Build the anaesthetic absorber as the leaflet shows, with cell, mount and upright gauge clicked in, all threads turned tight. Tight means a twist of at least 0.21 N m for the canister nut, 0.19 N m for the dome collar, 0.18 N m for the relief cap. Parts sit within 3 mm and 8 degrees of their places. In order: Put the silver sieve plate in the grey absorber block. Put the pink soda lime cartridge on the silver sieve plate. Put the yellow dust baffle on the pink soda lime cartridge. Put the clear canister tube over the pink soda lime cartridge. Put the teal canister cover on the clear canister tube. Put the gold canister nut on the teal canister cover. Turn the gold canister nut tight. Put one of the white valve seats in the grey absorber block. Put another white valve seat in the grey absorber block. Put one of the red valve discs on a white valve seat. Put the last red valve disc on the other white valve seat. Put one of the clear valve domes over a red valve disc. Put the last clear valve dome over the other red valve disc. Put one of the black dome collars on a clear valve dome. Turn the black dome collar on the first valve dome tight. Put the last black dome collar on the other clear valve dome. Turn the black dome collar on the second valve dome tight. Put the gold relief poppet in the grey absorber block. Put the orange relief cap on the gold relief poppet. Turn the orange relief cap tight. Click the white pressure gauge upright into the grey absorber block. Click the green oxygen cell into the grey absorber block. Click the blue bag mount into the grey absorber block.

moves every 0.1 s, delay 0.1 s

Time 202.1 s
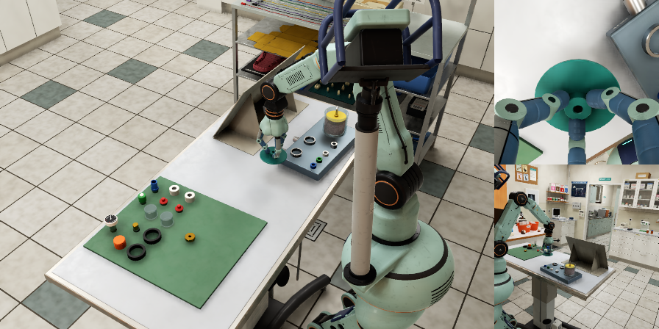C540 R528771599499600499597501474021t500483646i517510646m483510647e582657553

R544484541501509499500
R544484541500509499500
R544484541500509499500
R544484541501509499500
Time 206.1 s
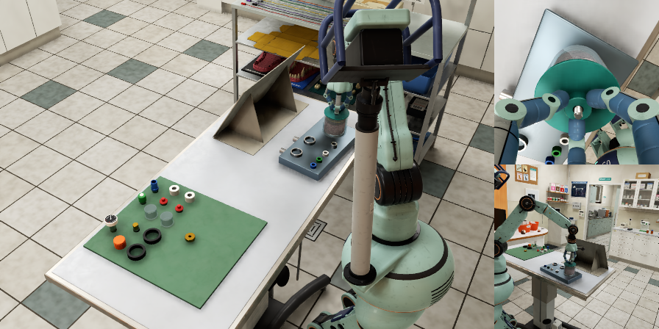C540 R587765654500600500578500437021t500483647i517510646m483510646e597665576

R500500500
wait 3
Rt500509496i489493494m512493494
R500500500500499500500t500503499i497498499m504498499
Rt500499500i501501500m499501500
R500498500t500497500i503502500m497501500
R500489500t500494500i504502500m496502500
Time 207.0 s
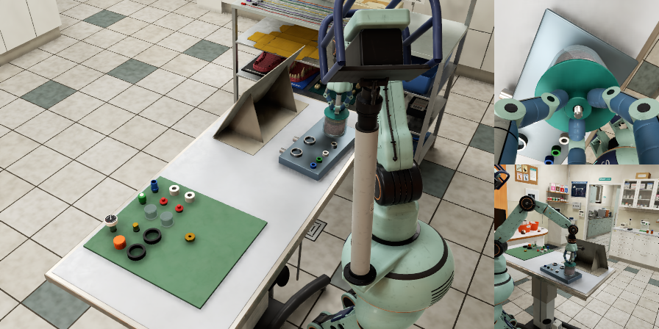C540 R587765654500600500578500438025t500481647i518511647m482511647e597665576

R499478499500501500500t500487500i510505500m490505500
R497472497t500490500i506503500m494504500
R493474493m496502500
R483483482t500499500
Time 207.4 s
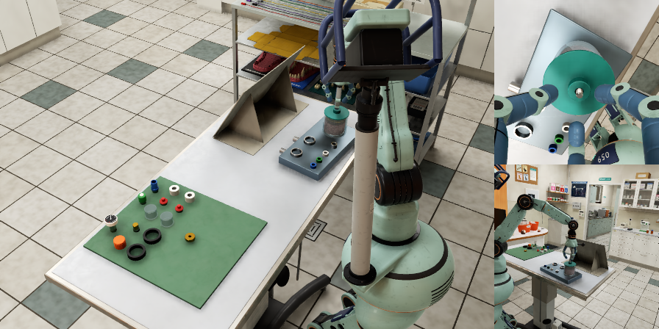C540 R586756653500600500578500437044t500470647i526515646m474515647e597663573

R473491472500498500500
R471498469500486500500
R472503470500473500500
R469507467499469500500
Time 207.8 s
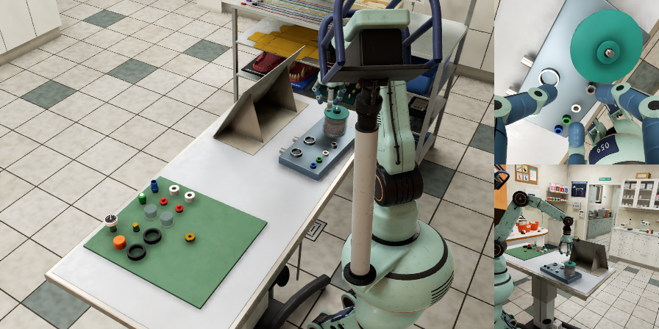C540 R575753641500600500586500449044t500470647i526515646m474515647e596658564

R463510462499470500500
R460511458499473501500
R458511456499474501500
R458512456500474501500
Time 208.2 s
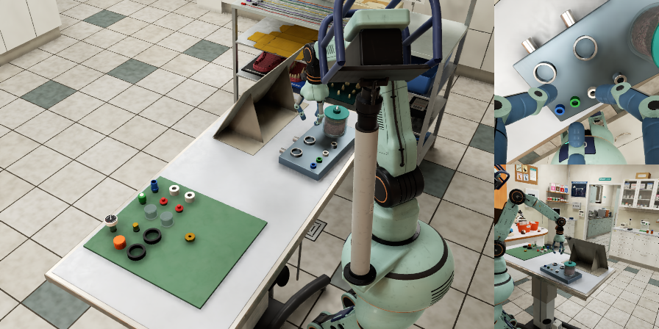C540 R559757624500600500600500490044t500470647i526515646m474515647e593655555

R457512455500474501500
R458512455499475501500
R457512455499474500500
R457512456499474500500
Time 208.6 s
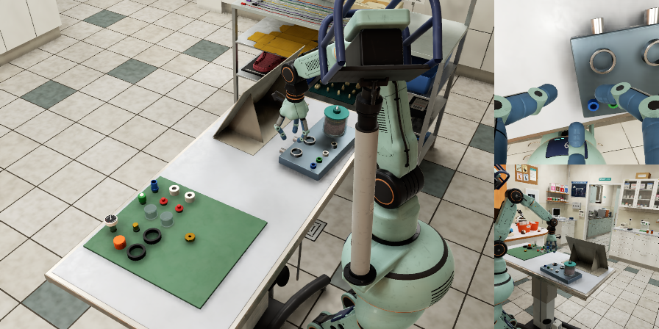C540 R541762605500600501596499529044t500470647i526515646m474515647e590654549

R457512456499475501500
R457511456499475501500
R457512455499474501500
R456512455499474501500
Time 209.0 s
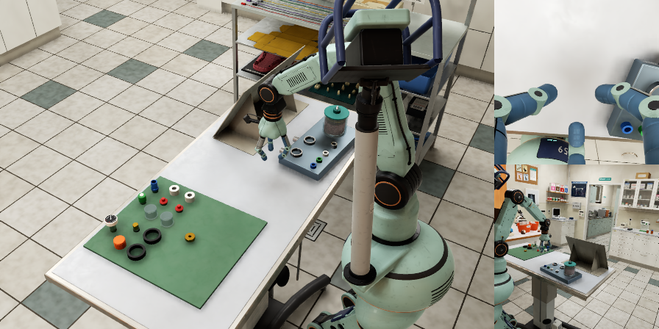C540 R522767586501600501578499563044t500470647i526515646m474515647e584655547

R456512456499475501500
R456512456499474501500
R456512455499474501500
R457512455499475501500
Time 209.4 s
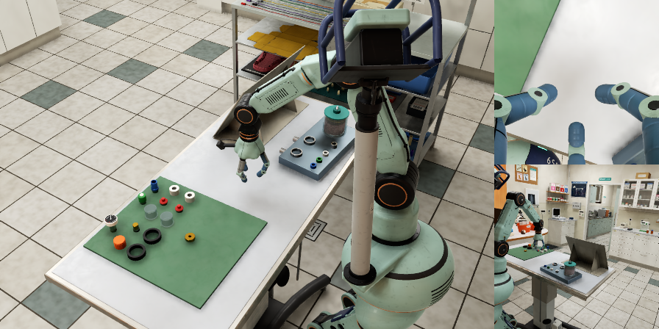C540 R504772566501600501548499588044t500470647i526515646m474515647e573658545

R457512456499475500500
R456512456499474500500
R456512456499474501500
R456513456499475501500
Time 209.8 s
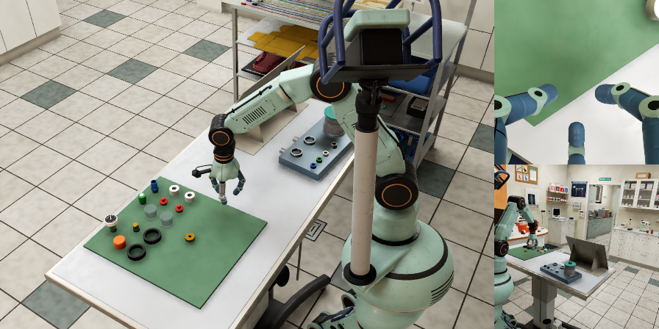C540 R485777546501600501511499599044t500470647i526515646m474515647e559665540

R456513456499475501500
R459512458499476501500
R463510462499478501500
R471508471499483501500
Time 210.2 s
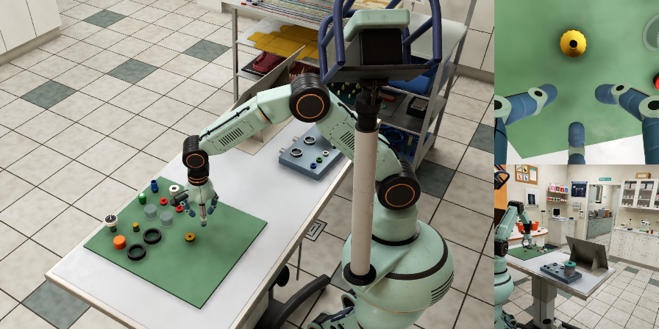C540 R468782528501600500474500597044t500470647i526515646m474515647e545676532

R480506480500489501500
R489503490500494501500
hold
hold
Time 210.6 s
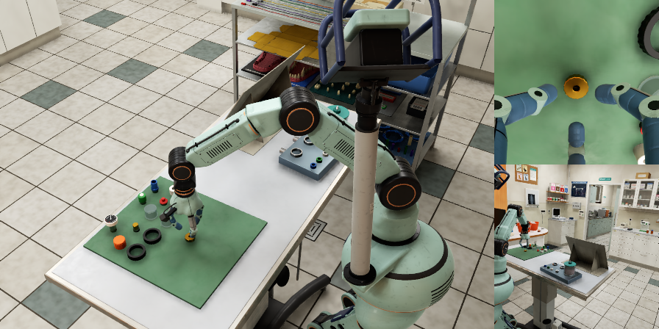C540 R460784520500600500460500592044t500470647i526515646m474515647e538683528

hold
R500500500
R500502500
R500512499
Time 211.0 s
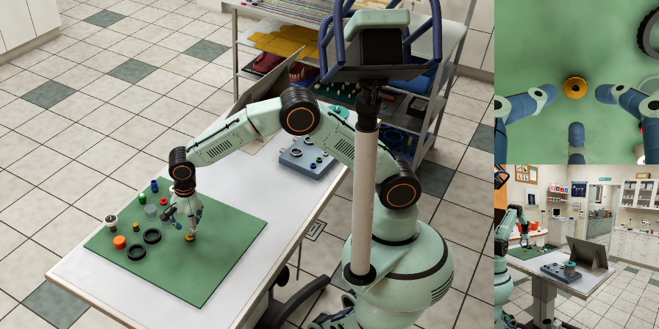C540 R460784520500600500460500592044t500470647i526515646m474515647e538683528

R499523499
R499525499
R500519499
R500510500
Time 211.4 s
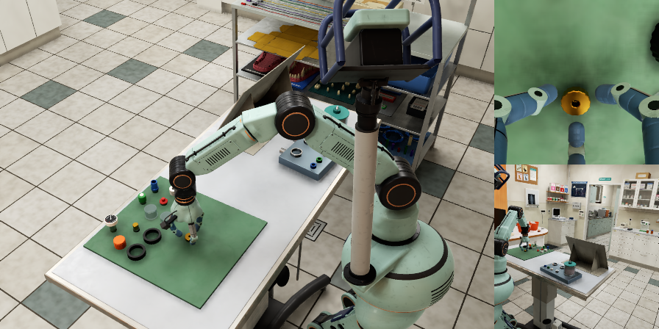C540 R460793520500600500460500592044t500470647i526515646m474515647e535686527

hold
R500500500
hold
Rt500506500i496498501m505497500
Ri496498501
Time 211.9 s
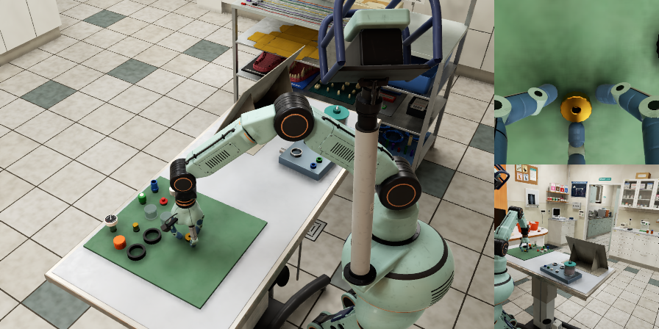C540 R460794520500600500460500592044t500470647i526515646m474515647e535687527

Rt500506500i496498500m505497500
Rt500506500i494497500m505497500
Rt500506500i494497500m505497500
Rt500506500i495497500m501500500
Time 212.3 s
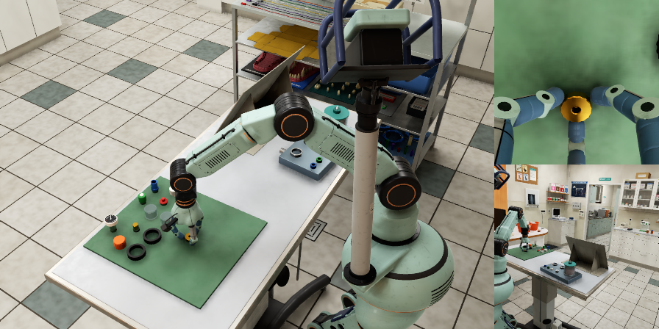C540 R460794520500600500460500592030t500478647i520512647m480512647e535687527

Rt500503499i498499499m503499499
Rt500507497i492495496m509495496
Rt500511495i487492493m514491493
Rm514491493
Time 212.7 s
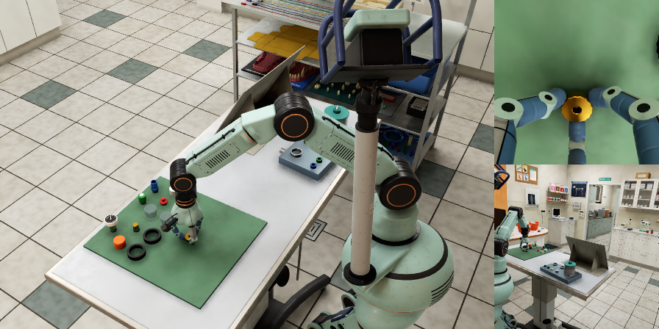C540 R460794520500600500460500592027t500479647i518511647m481512647e535687527

R500498500
R500488500m512492494
R502477502
R511473511
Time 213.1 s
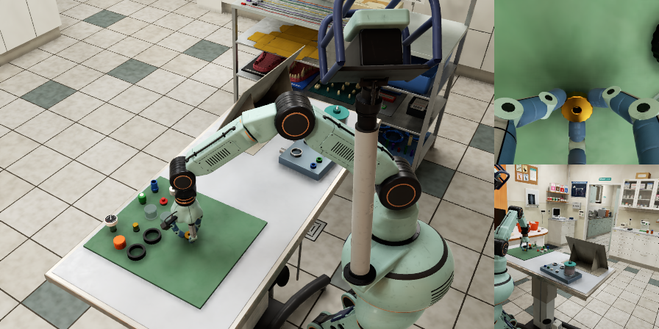C540 R460791520499600500460500592026t500480647i518511647m481511647e535686527

R520474521500499499500
R527479528500494499500t500511495i486492493m514491493
R531485532500486499500t500513494i484492492m516490492
R531489533500476499500t500514493i483491491m517489491
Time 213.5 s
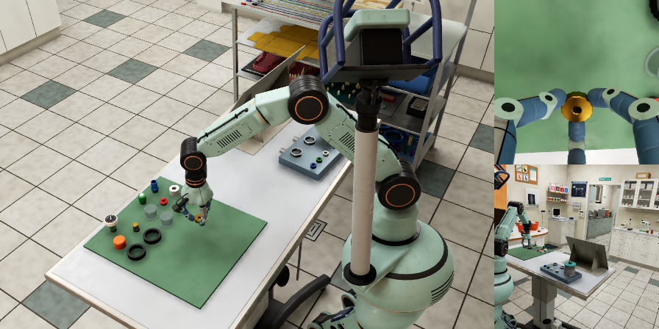C540 R469781530500600500454500589026t500480647i518511647m481511647e544677531

R531492532500470499500
R535492537500470500500t500513494i483490491
R541491543500471499500
R544491546500473499500
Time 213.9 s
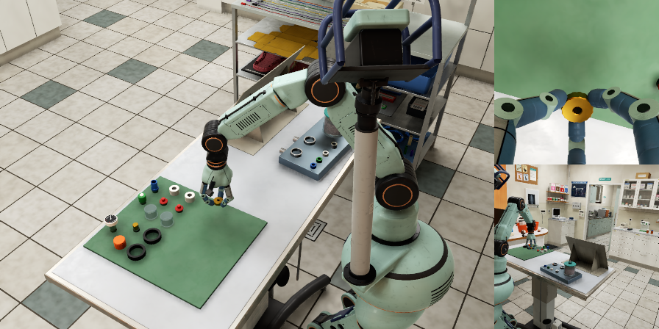C540 R484777545499600500421499562025t500481646i518511647m481511647e555667538

R544491546500474499500
R544490546500474499500
R544490546500473499500
R545491547500473499500
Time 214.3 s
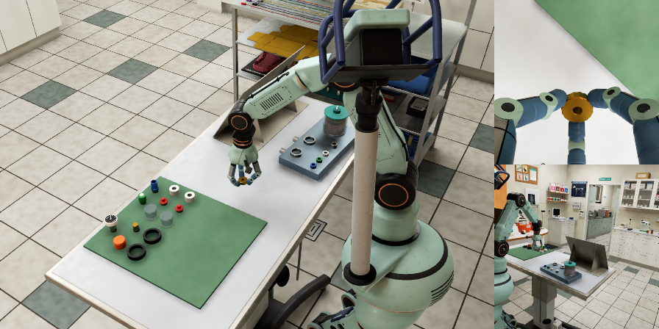C540 R503773565499600499404500527025t500481646i518511647m481511647e569660544

R544491547501474499500
R544491547501474499500
R544491546500474499500
R544490547500473499500
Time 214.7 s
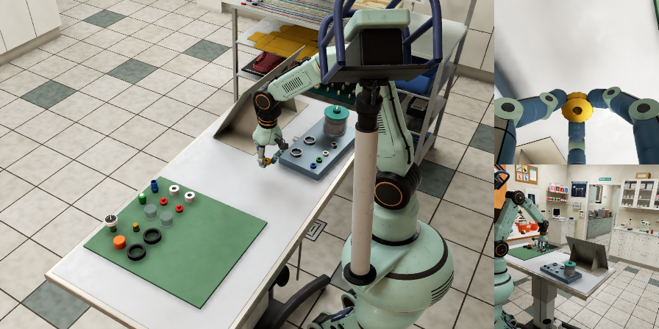C540 R523769585499600499401499487025t500481646i518511647m481511647e581656547

R545490548501473499500
R544491548501473499500
R544491547501474499500
R543491547500474499500
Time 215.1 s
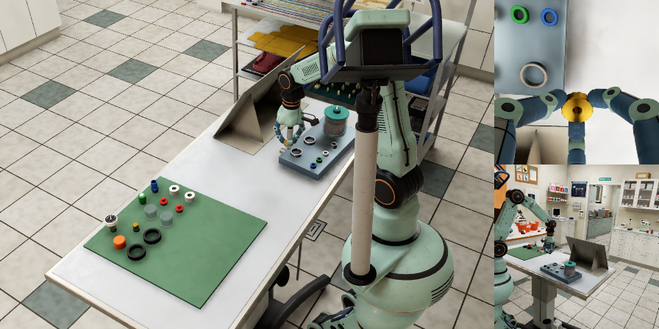C540 R542765606499600499414499449025t500481646i518511647m481511647e588654550

R544490547500474499500
R544491547501474499500
R544491548501473499500
R545491548500473499500
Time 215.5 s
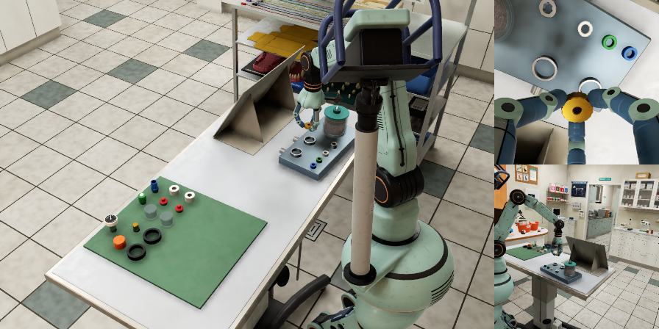C540 R561761626499600499440499420025t500481646i518511647m481511647e592655556

R544491548500474500500
R541491545501475500500
R538492541501477499500
R530494532501482499500
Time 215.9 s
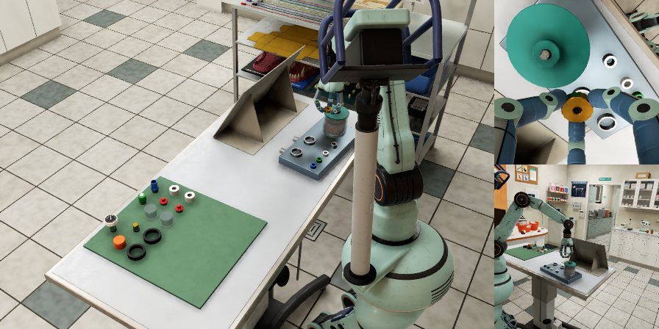C540 R580757645499600499474499403025t500481646i518511647m481511647e595659566

R521496523501488499500m518490491
R511498512501493500500
R503499504500498500500
hold
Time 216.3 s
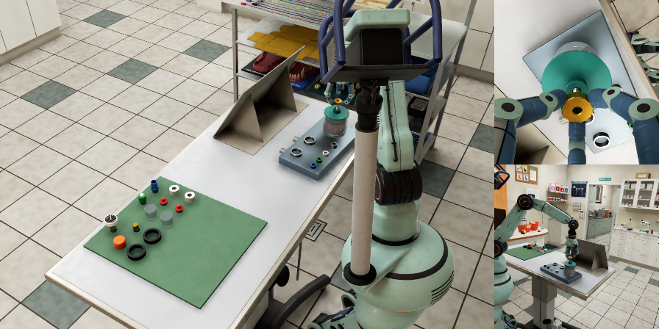C540 R587756653499600500490500400025t500481646i518511647m481511647e598662573

hold
R500501500
R501502500
R501504500
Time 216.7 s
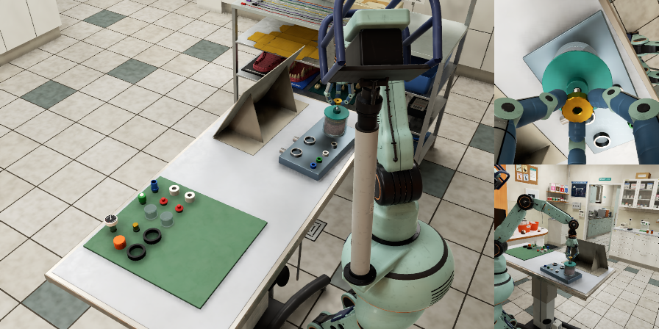C540 R587756654500600500490500401025t500481646i518511647m481511647e598663573

R500505500
R500505500
R500505500
R500505500
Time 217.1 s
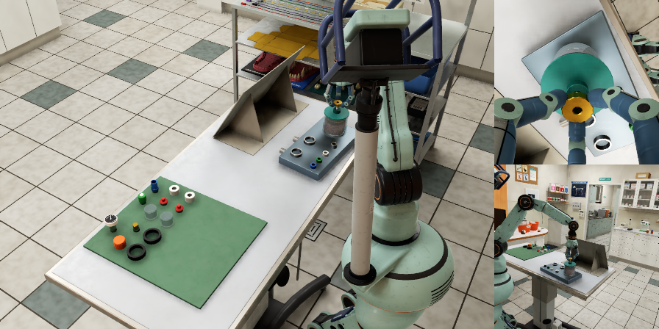C540 R588758654500600500490500401025t500481646i518511647m481511647e598663573

R500505500
R500505500
R500505500
R500504500
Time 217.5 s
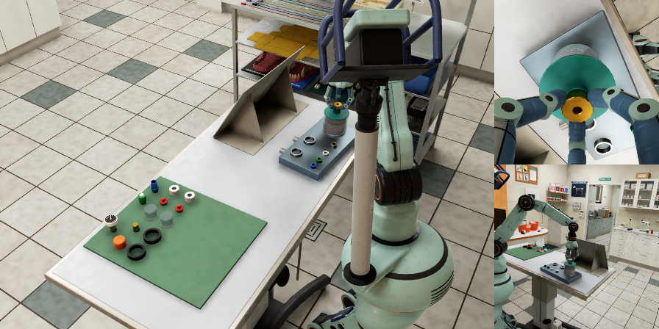C540 R588760654500600500490500401025t500481646i518511647m482511647e598663574

hold
R500500500
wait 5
R499500500500521500500i482491490m517489491
R500500500500543500500
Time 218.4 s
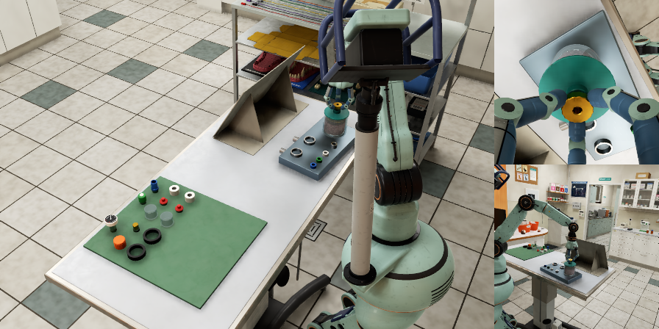C540 R588761654500600500490500401025t500481646i518511647m482511647e598664574

R500500499501551499500
R500500499501553499500
R500500499500553500500
R500500500500552500500
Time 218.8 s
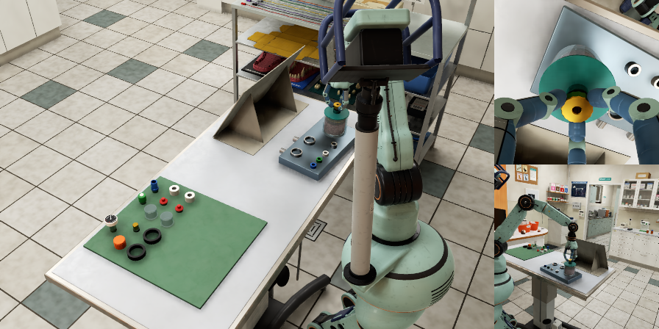C540 R588761653500600500428500430025t500480647i518510646m482511647e598663574

R499500500500552500500
R499500499500552500500
R499500499500552500500
R499500499500552499500
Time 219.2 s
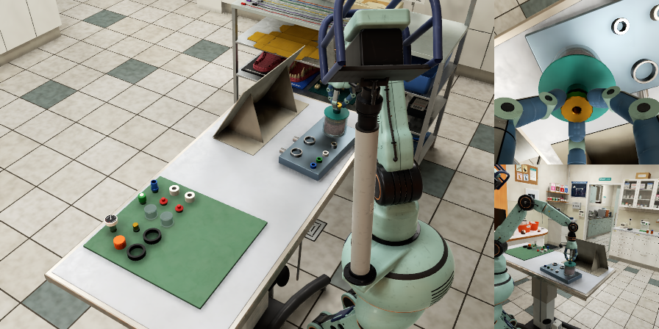C540 R588761653500600500400500502025t500480647i518510646m482511647e598663574

R499500499500552499500i482493491
R499500499500551500500
R499500500500552500500
R499500500500552500500
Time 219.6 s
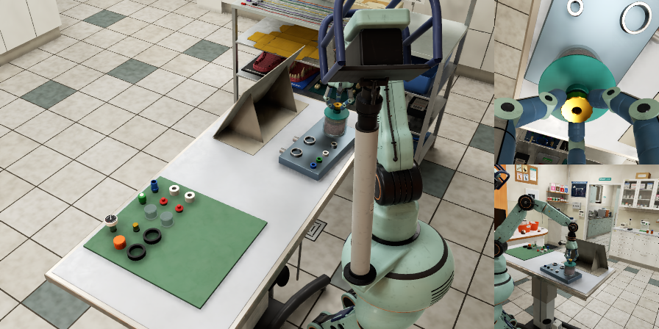C540 R588761653500600500430500571025t500480647i517511646m481511647e597663574

R499500500501552500500
R499500500501553500500
R499500500500552500500
R499500500500552500500
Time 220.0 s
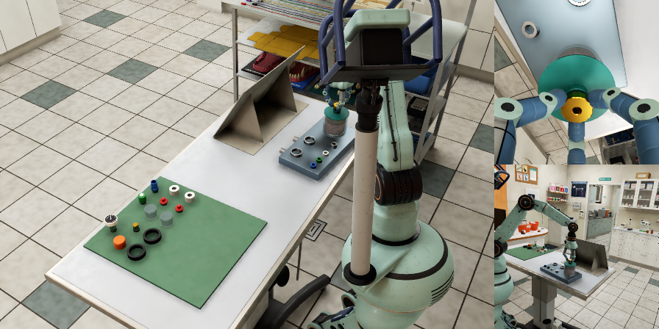C540 R587761653500600500500500600025t500480646i517511646m481511647e597663574

R499500500500553500500i483491491
R499500500501553500500
R499500500501552500500
R499500500500552500500
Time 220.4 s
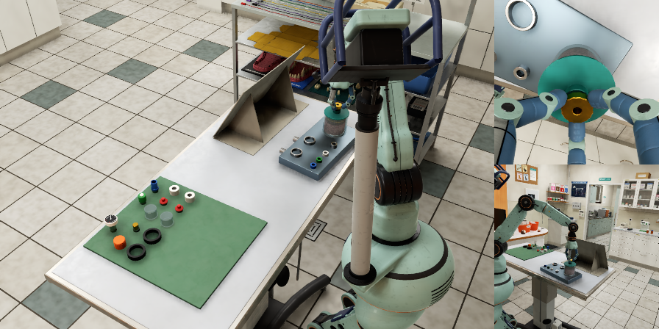C540 R587761653500600500571500571025t500481646i517511646m481511647e597663574

R499500501500552500500
R499500501500552500500
R500500500500552499500
R500500500501552499500
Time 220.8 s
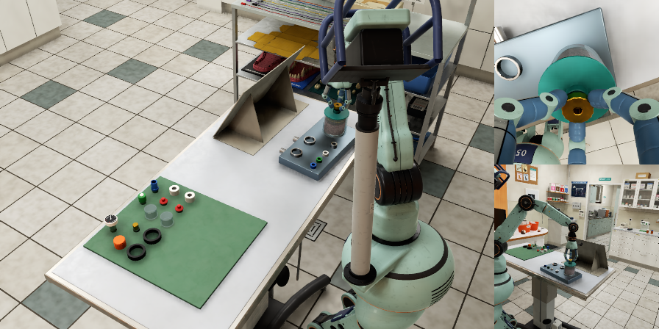C540 R587761654500600500600500501025t500481646i518511646m481512647e597664574

R500500500501552500500
R500500500501552500500
R500500500500553500500
R500500500500548500500
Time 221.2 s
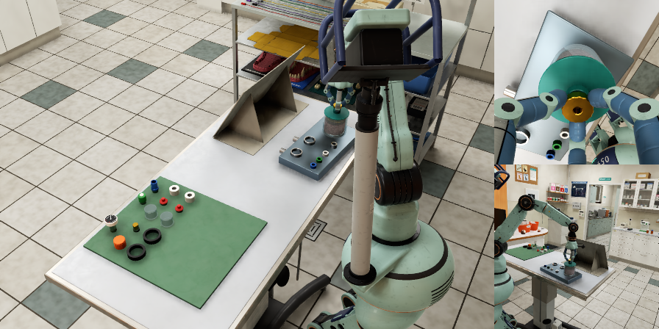C540 R587761654500600500572500430025t500481646i518511646m482512647e597664574

R500500500500531500500
hold
hold
hold
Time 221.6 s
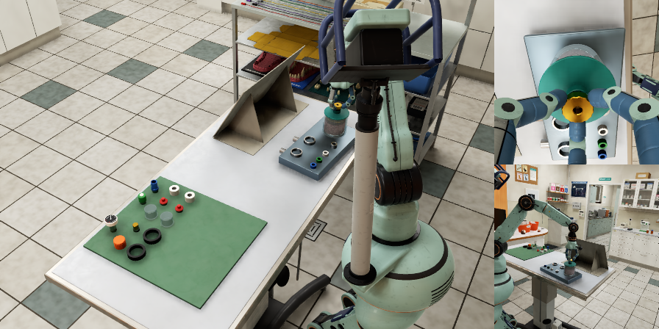C540 R588761654500600500533500405025t500481646i518511646m482512647e598664574

Rt500506497i491495496m509494496
R499500499t500499500i499500500m501500500
R499500499500487500500t500498500i502501500m498501500
R499501499500465500500t500497500i503502500m496502500
R499501500500450500500t500497500i503502500m496502500
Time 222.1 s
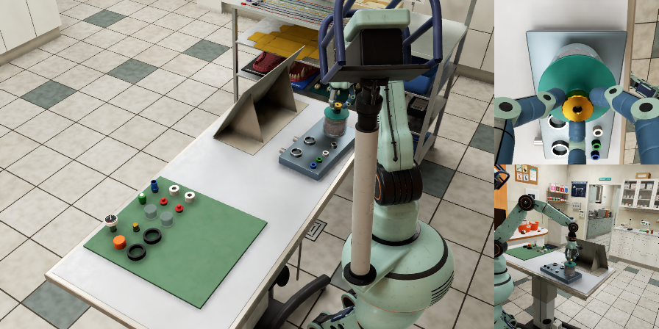C540 R587761654500600500546500411030t500478647i520513647m480512647e597664574

R500500500500445500500m498502500
R500500500500444500500t500498500m499501500
R500500500499444500500t500498500
R500500500499444500500i500499500m500499500
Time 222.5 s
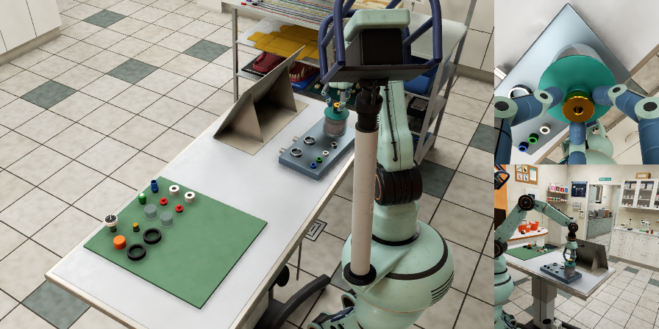C540 R587761653500600500596500473036t500475647i523514647m478514647e597663574

R500500500500444501500
R500500500500444501500
R500500500499444500500
R500500500499444500500
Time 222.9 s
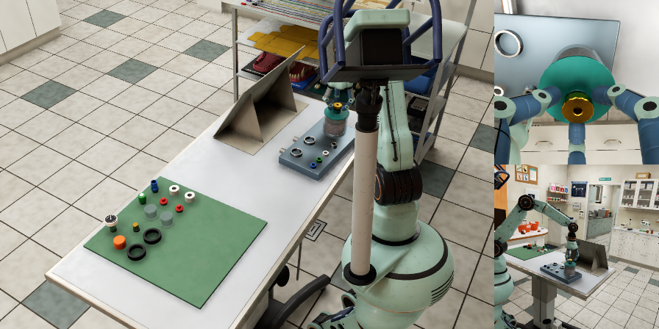C540 R587761653500600500584500554036t500474647i523513647m478513647e597663574

R500500500500444501500
R501500500500445501500
R501500500500444500500
R500500501499444500500
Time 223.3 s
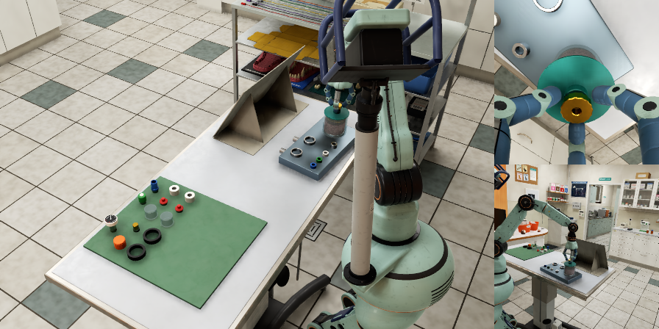C540 R587761653500600500517500599036t500474647i523513647m478513647e597663574

R499500501499444500500
R500500500500444500500
R500500499500444500500
R500500500500444500500
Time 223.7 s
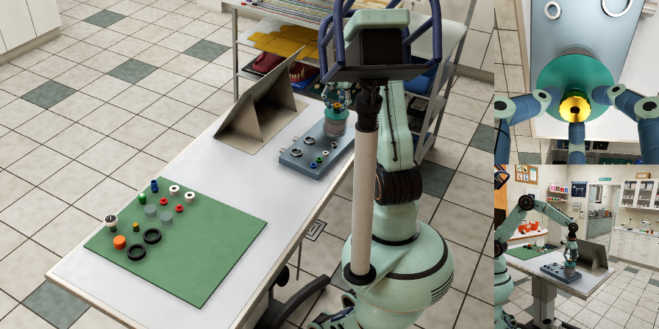C540 R587761653500600500438500578036t500474647i523513647m478513647e597664574

R500500500499445500500
R500500500499444500500
R500500500500444500500
R500500500500444501500
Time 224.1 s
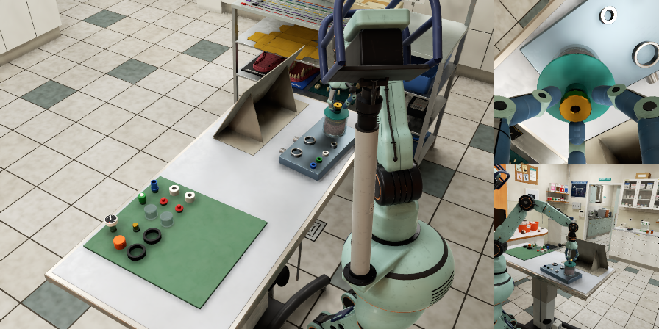C540 R587761654500600500400500506036t500474647i523513647m478513647e597664574

R500500500499444500500
R500500500500444500500
R500500500500444500500
R500500500500445500500
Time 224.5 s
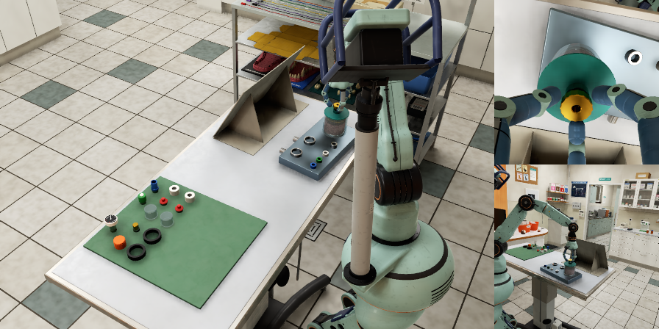C540 R587761653500600500429500430036t500474647i523513647m478513647e597664574

R500500500499444500500
R500500500499456500500
R500500500500479500500
R500500500500495501500
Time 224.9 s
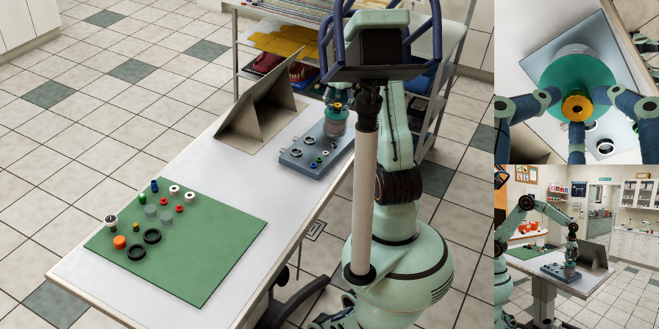C540 R587761654501600500490500400036t500474647i523513647m478513647e597664574

hold
R500500500
Rt500505500i495497500m505497500
hold
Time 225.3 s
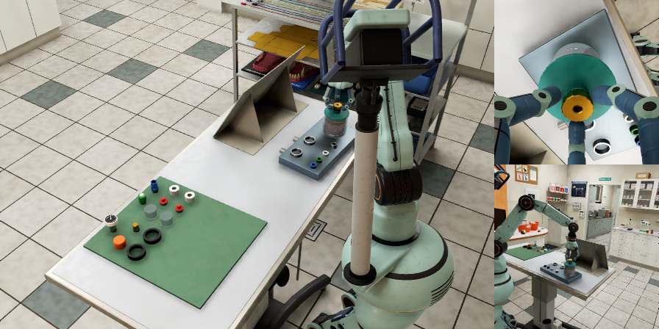C540 R587761654500600499491499400036t500474647i523513647m478513647e597664574

Rt500505500i495497500m505497500
R500500500500501500500t500501500i499500499m505497500
R500500500500513499500t500504498i494497497m504497498
R500500500500533499500t500509496i488493494m510494494
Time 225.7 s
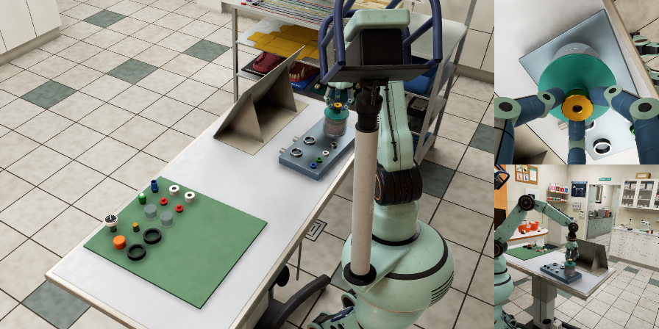C540 R587761653500600500489500401029t500477647i520512647m482511648e597664574

R500500500501547500500t500511495i486492493m512492493
R500500500501552500500i486492494
R500500500500552500500t500512495i484492493m513491493
R500500500500552500500t500513494i483492492m514490492
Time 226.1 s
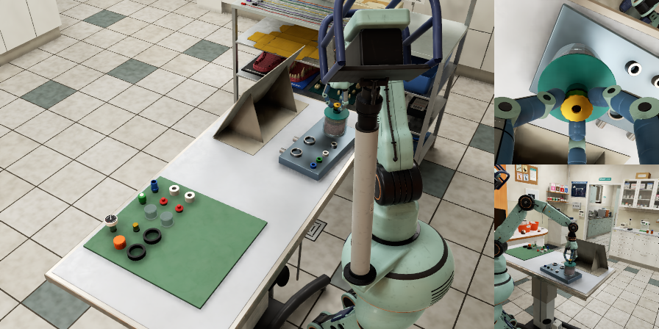C540 R587761654500600500428500430026t500478646i519510646m483510646e597663574

R500500500500552500500t500514494i482491491m515490491
R500500500500553499500
R499500500500553499500
R499499499501552500500
